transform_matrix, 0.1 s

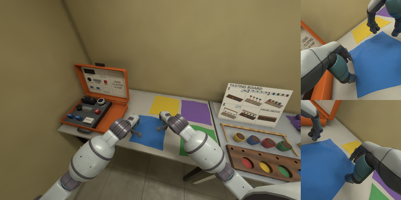R 544 -139 859, 10 3 -99, 99 6 10, 60, tips 21 18 153, 30 98 154, 6 98 154. L 534 70 857, 9 2 -100, -96 27 -9, 60, tips 21 -18 153, 30 -98 155, 6 -98 154. Base. Head -5 45. Camera 143 -7 1523, 70 -6 -71, -9 -100 0
right matrix: -0.064 0.993 0.100 0.544 0.998 0.062 0.030 -0.139 0.023 0.102 -0.995 0.859; gripper: 0.060; thumb: 0.021 0.018 0.153; index: 0.030 0.098 0.154; middle: 0.006 0.098 0.154
left matrix: -0.272 -0.958 0.095 0.534 -0.961 0.275 0.015 0.070 -0.041 -0.087 -0.995 0.857; gripper: 0.060; thumb: 0.021 -0.018 0.153; index: 0.030 -0.098 0.155; middle: 0.006 -0.098 0.154
base: 0.000 0.000 0.000
head: -0.089 0.786

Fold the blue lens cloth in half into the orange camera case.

right matrix: 0.085 0.996 0.039 0.518 0.996 -0.085 -0.001 -0.125 0.002 0.039 -0.999 0.857; thumb: 0.021 0.017 0.153
left matrix: -0.413 -0.910 0.036 0.551 -0.910 0.414 0.011 0.055 -0.025 -0.028 -0.999 0.856; thumb: 0.021 -0.017 0.153
